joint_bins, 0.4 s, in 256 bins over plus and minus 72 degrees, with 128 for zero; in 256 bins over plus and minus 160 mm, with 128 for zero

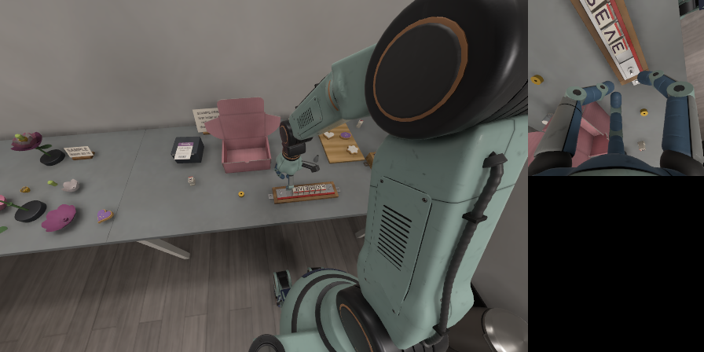R joints -11 20 120 -3 32 -108, 403 80 108, 4 0 -100, -53 85 -2, 28, tips 0 -12 146, 37 22 146, -10 6 147. Torso joints 283. Base. Head -6 57. Camera 41 203 700, 54 -5 -84, -10 -100 0

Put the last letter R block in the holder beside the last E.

108 129 126 121 112 151 51 128 128 128 128 128 128 128 128 128 128 128 128 128 128 128
